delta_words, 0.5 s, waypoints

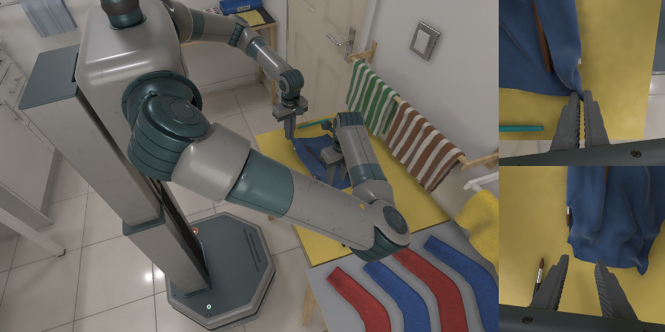R 230 811 584, 0 100 0, 93 0 38, 40. L 90 822 828, -1 100 0, -91 0 -42, 7. Base. Camera 1641, -7 77 63, 100 9 0

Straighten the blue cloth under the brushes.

R left 32 down 3 away 25 ccw 1 close 7 L right 0 close 1 B500500500
